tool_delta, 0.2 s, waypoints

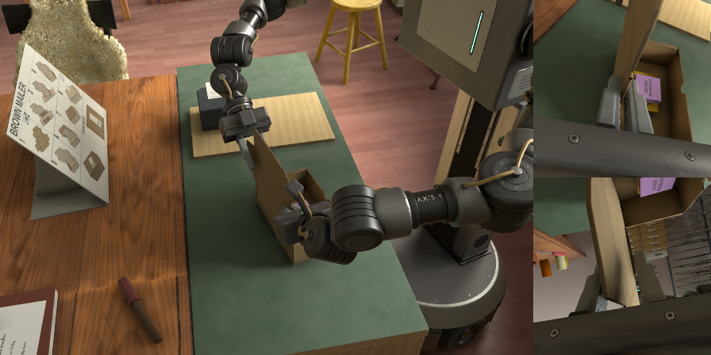R -48 753 851, 32 50 -80, 93 0 37, 28. L 14 759 705, -32 50 80, 93 0 37, 6. Base. Camera 1670, -3 69 73, 100 4 0

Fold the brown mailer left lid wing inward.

R502500495500500500507 L501499500500500500498 B500500500
